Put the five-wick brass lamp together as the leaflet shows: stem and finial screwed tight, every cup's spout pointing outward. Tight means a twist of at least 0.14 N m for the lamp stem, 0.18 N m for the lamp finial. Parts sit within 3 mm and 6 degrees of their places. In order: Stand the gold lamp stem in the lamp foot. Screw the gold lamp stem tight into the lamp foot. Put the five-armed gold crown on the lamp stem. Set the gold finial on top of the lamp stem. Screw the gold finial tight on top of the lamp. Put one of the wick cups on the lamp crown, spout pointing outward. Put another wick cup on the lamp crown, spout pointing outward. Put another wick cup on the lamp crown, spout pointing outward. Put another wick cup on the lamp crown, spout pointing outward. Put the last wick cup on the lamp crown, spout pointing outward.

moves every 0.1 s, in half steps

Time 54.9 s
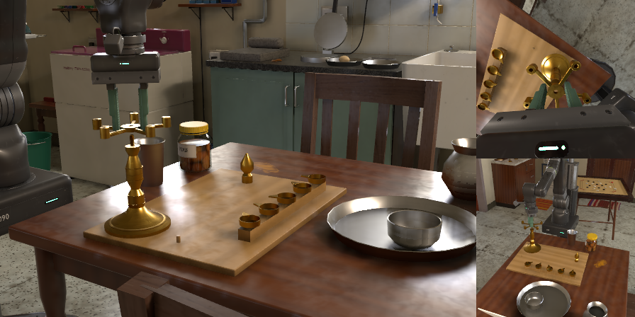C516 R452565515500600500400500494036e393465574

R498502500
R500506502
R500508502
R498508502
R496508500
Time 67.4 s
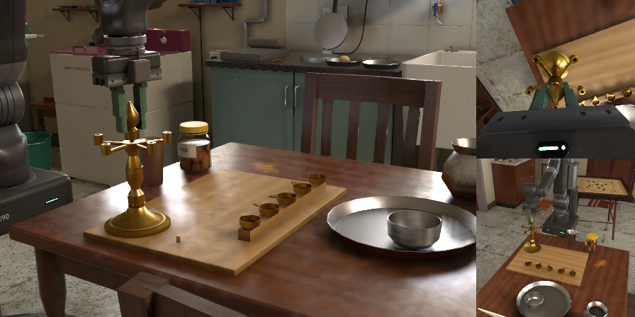C516 R452565517500600501572499569029e392465574

hold
hold
R498500500500546500500
R498500502500592500500
R498500502500610500500
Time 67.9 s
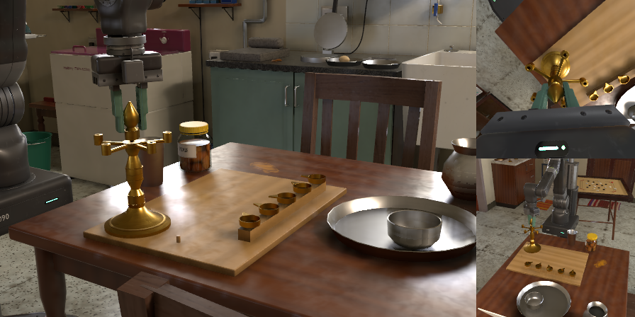C516 R452565517500600500595500533029e392465574

R498500502500612500500
R498500502500612502500
R498500502500612500500
R498500502500612500500
R498500502500612500500
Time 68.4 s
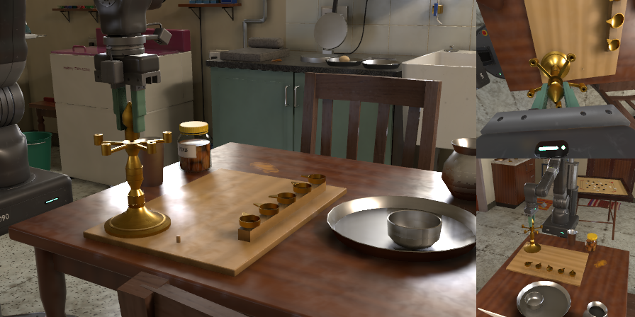C516 R452565517500600500582500443029e392464574

R498500502500612500500
R500500502500610500500
R500500502500610500500
R500500502502612500500
R500500502500612500500
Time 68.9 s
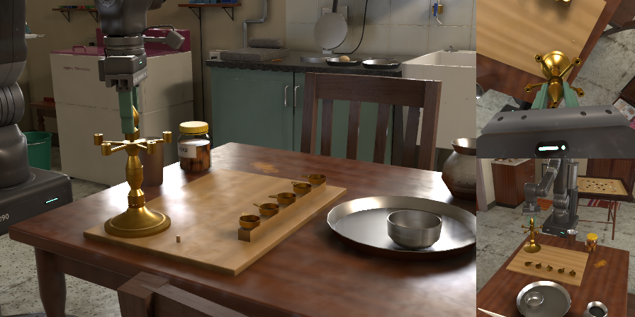C516 R452565517500600500492500400029e392465575

R500500502500612500500
R500500500500612498500
R500500500500612498500
R500500500500612500500
R500500500500612500500
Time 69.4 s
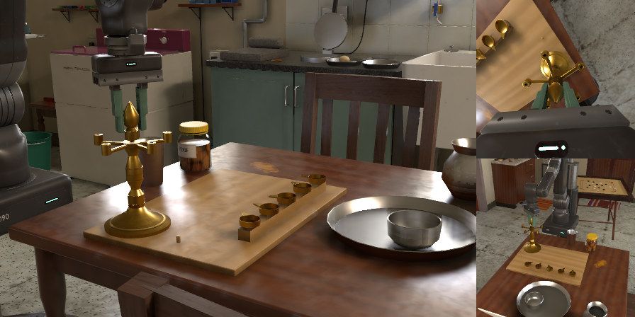C516 R452565517500600500406499466029e392465575

R498500500500610498500
R498500500500610498500
R498500500500612500500
R498500500500612498500
R498500500500612498500
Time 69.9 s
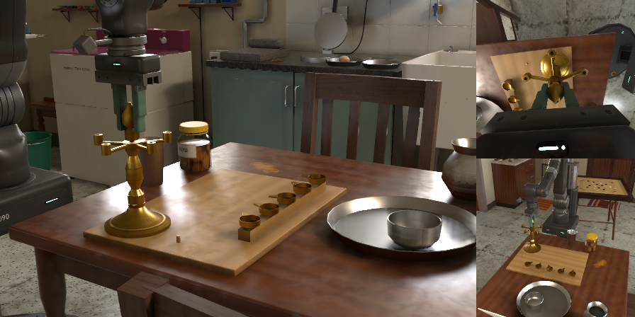C516 R452565517500600500423500564029e392465574

R498498500500612500500
R498498500500612500500
R498498500500612500500
R498498500500612500500
R498498500498604500500
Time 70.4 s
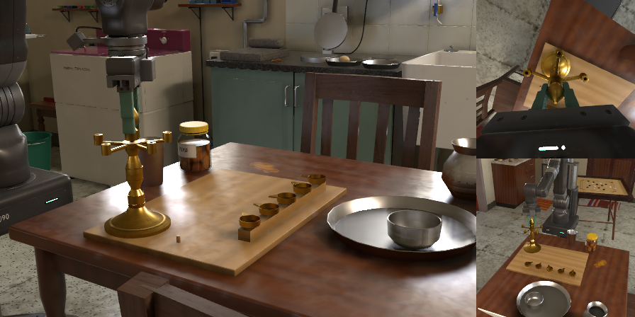C516 R452565517500600501516500599029e392465574

R498498502498564500500
R498498502500524500500
hold
hold
R498500500500498500515
R498500500500498500510
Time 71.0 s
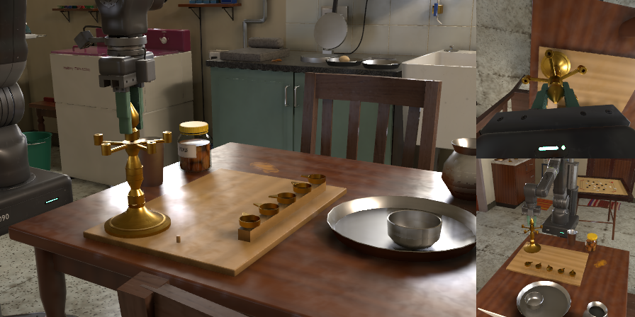C516 R452565517500600501535500594029e392465574

hold
hold
R498498502500494500500
R498498502500458500500
R498498502500418500500
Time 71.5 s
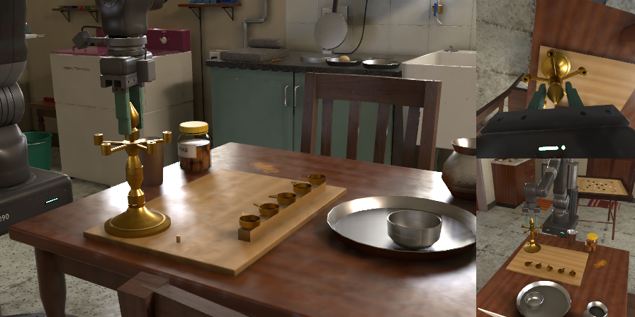C516 R452565517499600501522500598039e393465574

R498498500500398500500
R498498500500396498500
R498498500500396498500
R498500502500396500500
R498500502500396500500
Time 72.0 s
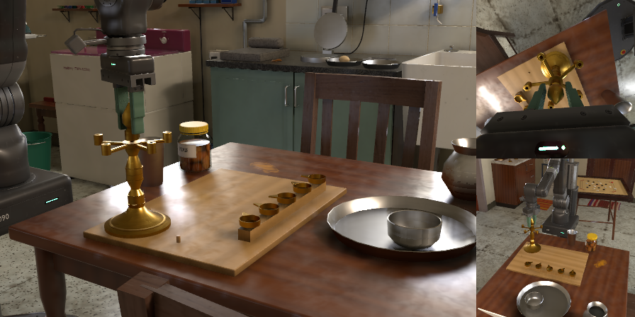C516 R452565517500600500433500574039e392465574

R498498502500396500500
R498498500500396500500
R500498500500396500500
R500498500500396500500
R498498502500396500500
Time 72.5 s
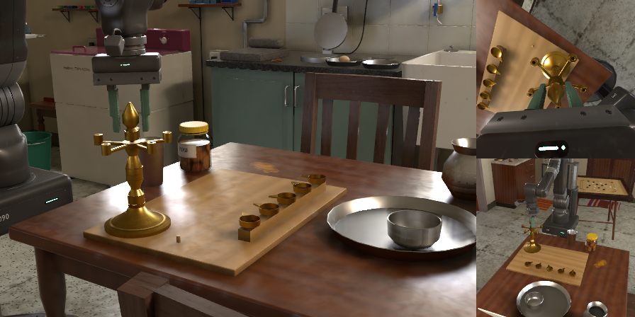C516 R452565517500600500401500486039e392465574

R498500502500396500500
R498500502500396500500
R498498500500396500500
R498498500500394500500
R498498500500394500500
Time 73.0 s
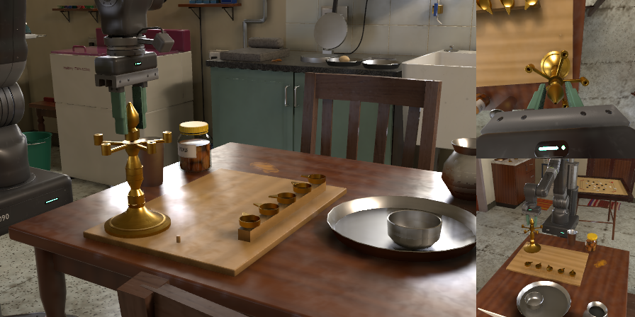C516 R452565517500600500457500410039e392465574

R498500502500396500500
R498500502500396498500
R498498502500396498500
R498498500500396500500
R500498500498396500500
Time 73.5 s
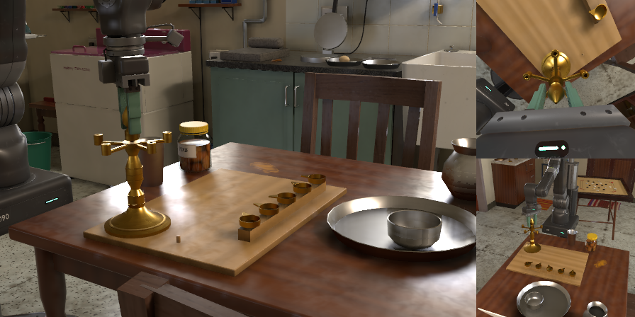C516 R452565517500600501550500414039e392465574

R500498500498396500500
R498498502500396500500
R498500502500396500500
R498500500500396500500
R498498500500396500500
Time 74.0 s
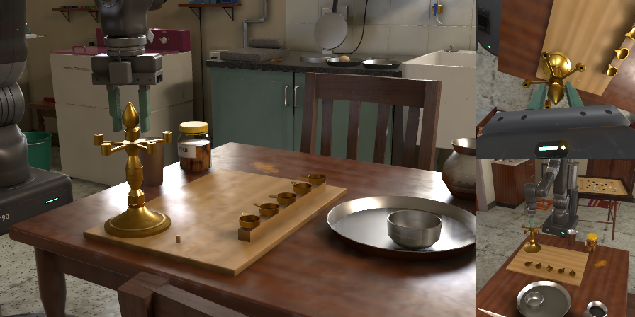C516 R452566517500600500599500483039e392465574

R498498500500396500500
R498498502500396500500
R498500502500402500500
R498500502500438500500
hold
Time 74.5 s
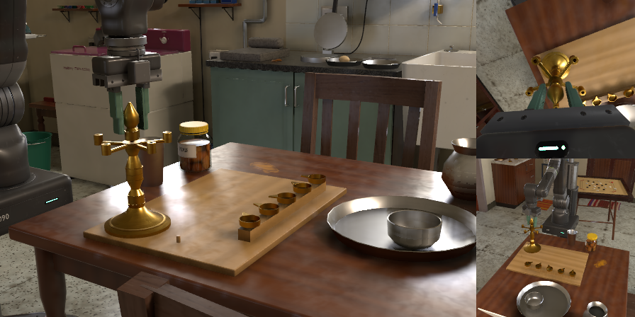C516 R452566517499600500573500568039e392465574

hold
R498498500500500498461
hold
hold
hold
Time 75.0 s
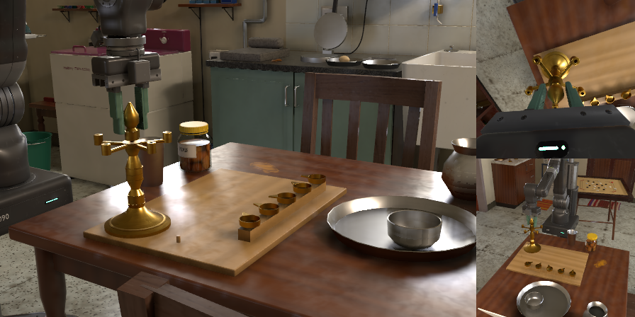C516 R452565517500600500570500571031e392465574

hold
hold
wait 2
R500498500500544500500
R500498500500588500500
R498498500500604500500
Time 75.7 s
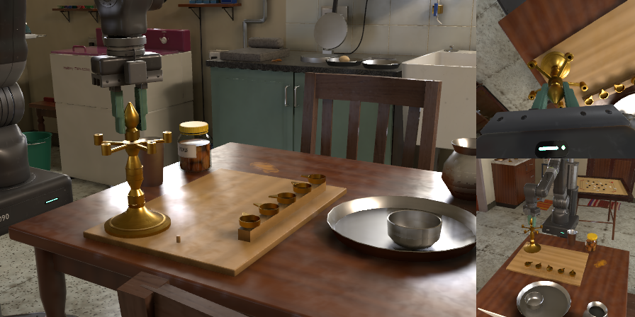C516 R452566517500600500589500546029e392465574

R498498500500604500500
R498498500500604500500
R498498500500604500500
R498498500500604500500
R498498500500604500500
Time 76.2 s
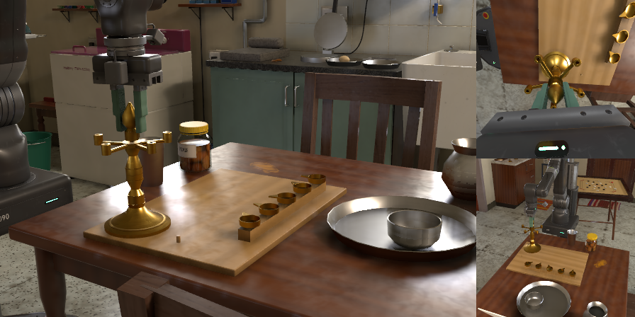C516 R452566517500600500588500452029e392465574

R498498500500604500500
R498498500500604500500
R498498500500604500500
R498498502500604500500
R498498502500606500500
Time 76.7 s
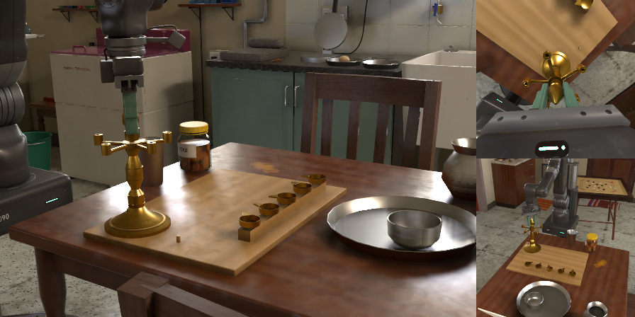C516 R452566517500600500510500401029e392465574

R498498502500606500500
R498498502500604500500
R498498502500604500500
R498498502500604500500
R498498502500604498500
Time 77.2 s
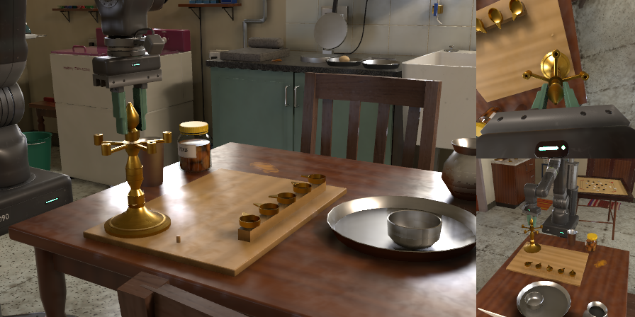C516 R452566517500600500423500436029e392465574

R498498502500604498500
R498498502500604500500
R498498502500604500500
R498498502500604500500
R498498502500606500500
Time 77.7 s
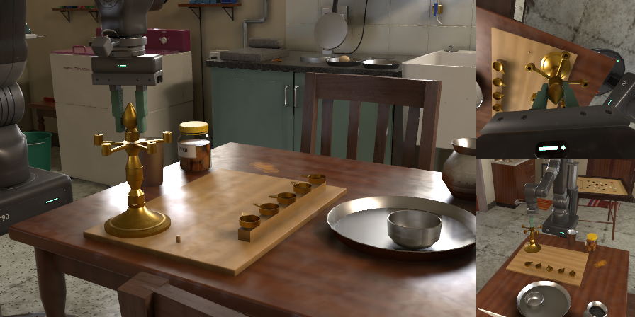C516 R452566517500600500404500528029e392465574

R498498502500606500500
R498498502500604500500
R498498502500604500500
R500498502500604500500
R500498502500604500500
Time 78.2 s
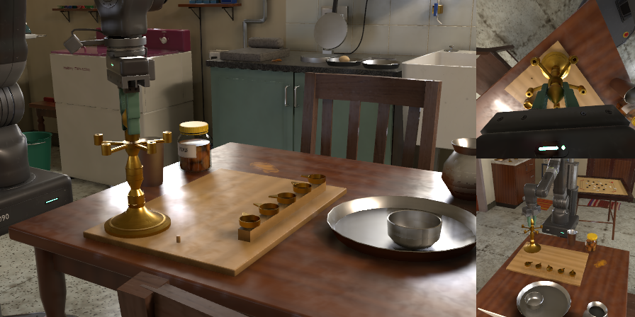C516 R452566517500600500469500595029e392465574

R500498502500604500500
R500498502500598500515
R500498502500562500511
hold
hold
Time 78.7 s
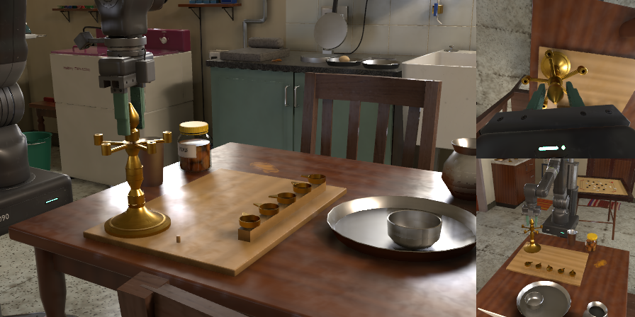C516 R452566517500600500535500594040e392465574

R498500500500500500500
hold
hold
hold
R498498502500456500500
R498498502500412500500
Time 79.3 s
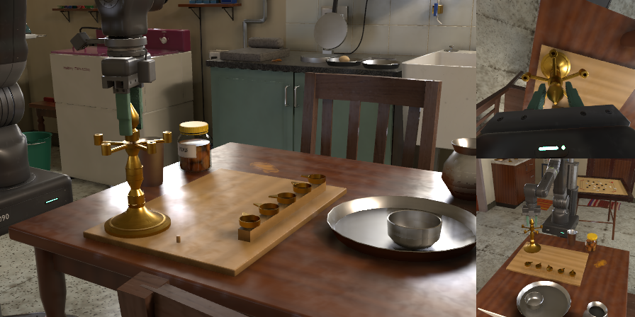C516 R452566517499600500513500599040e393465574

R498498500500396500500
R498498500500396500500
R498498500500396500500
R498500502500396498500
R498500502500396498500
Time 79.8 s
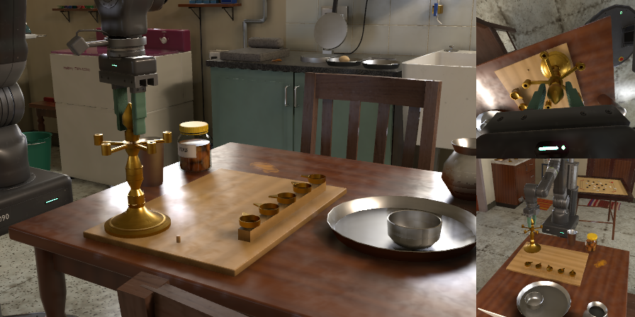C516 R452566517500600500426500567040e392465574

R498498500500396500500
R498498500500396500500
R498498502500396500500
R498498502500396500500
R498498502500396500500
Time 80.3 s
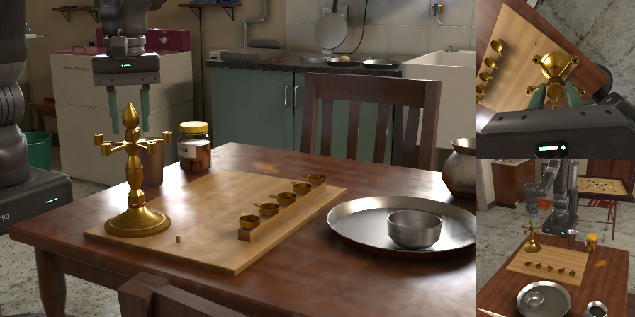C516 R452566517500600500403500476040e392465574

R498500500500396500500
R498500500498396500500
R500498500498396500500
R500498502500396500500
R498498502500396500500
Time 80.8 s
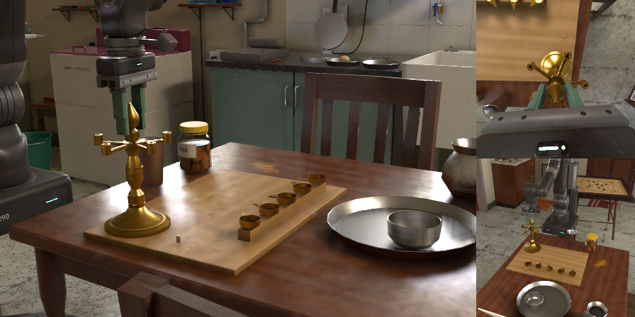C516 R452566517500600500465500406040e392465574

R498498500500396500500
R498498500500396500500
R498500502500396500500
R498500502500396500500
R498498502500396500500
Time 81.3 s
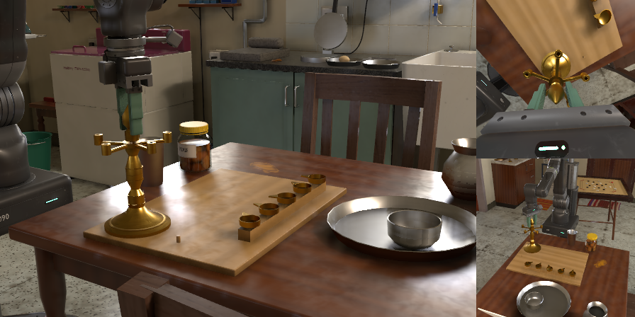C516 R452566517500600501558500419040e392465574

R498498500498396500500
R498498500498396500500
R498498502500396500500
R500500502500394500500
R500500500500394500500
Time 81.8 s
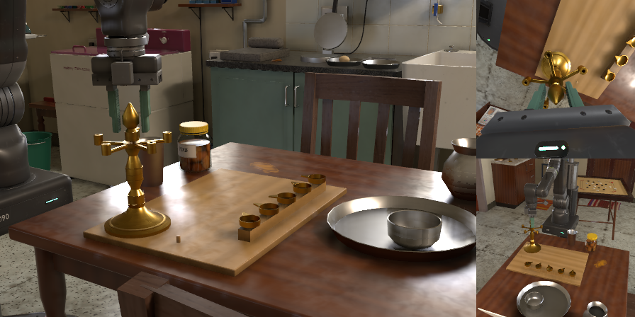C516 R452566517500600500600500503040e392465574

R498498500500396500500
R498498500500396500500
R498498502500404500500
R498500502500440500500
R498500500500478500500
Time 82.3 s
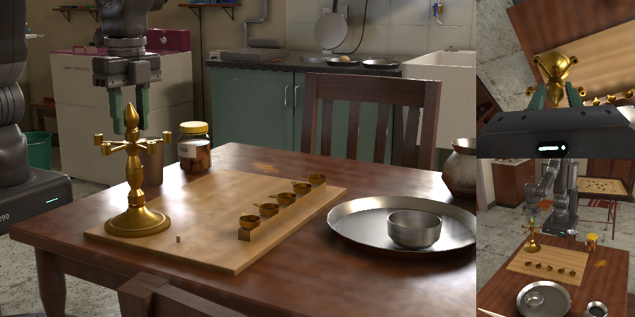C516 R452566517499600500572500570040e392465574

R498498500
R498498500500500498461
hold
hold
hold
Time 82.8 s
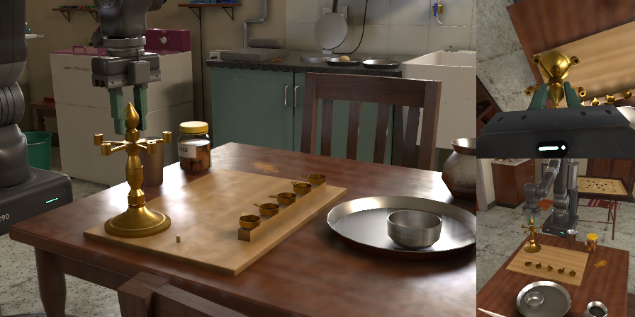C516 R452566517500600500570500571028e392465574

hold
hold
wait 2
R498498502500544500500
R498498502500588500500
R498498502500602500500
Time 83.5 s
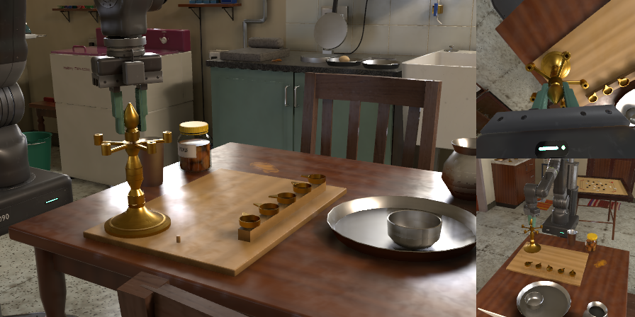C516 R452566517500600500593500537028e392465574

R498498500500604500500
R498498500502604500500
R498498500500604500500
R498498500500604500500
R498498500500604500500
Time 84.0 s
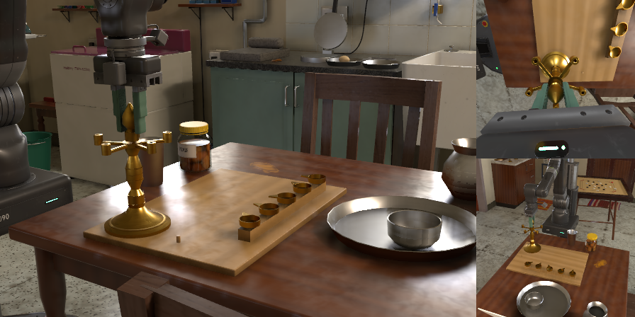C516 R452566517500600500583500444028e392465574

R498498500500604500500
R498498502500604500500
R498498502500606500500
R496498502500606500500
R496498500500604500500
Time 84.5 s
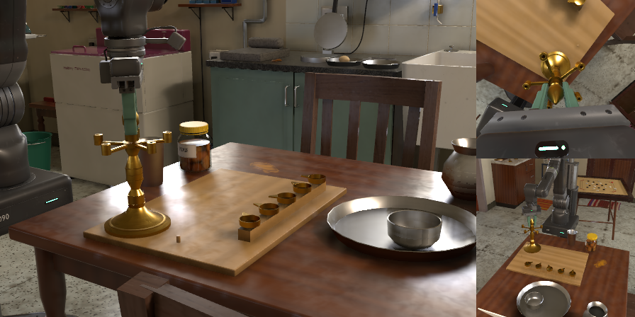C516 R452566517500600500500500400028e392465574

R496498502500604500500
R496498502500604500500
R496498502500604500500
R496498502500604500500
R498498502500604500500
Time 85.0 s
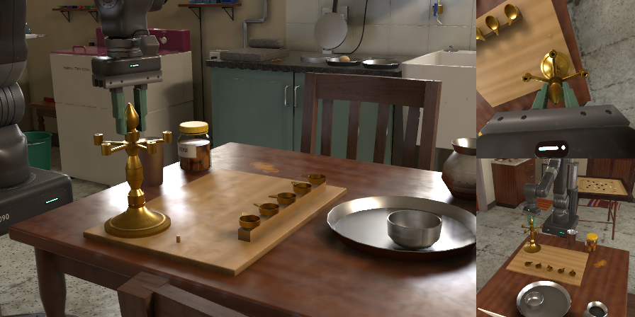C516 R452566517500600500417500444028e392465574

R498498502500604500500
R498498502500604500500
R498498502500606500500
R498498502500606500500
R498498502500604500500
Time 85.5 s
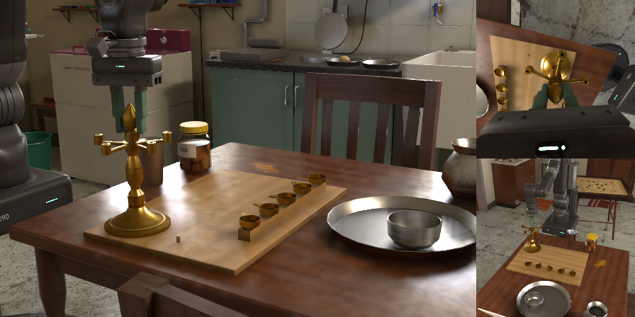C516 R452566517500600500407500537028e392465574

R498498502500604500500
R498498502500604500500
R498498502500604500500
R498498502500604500500
R498498502500604500500
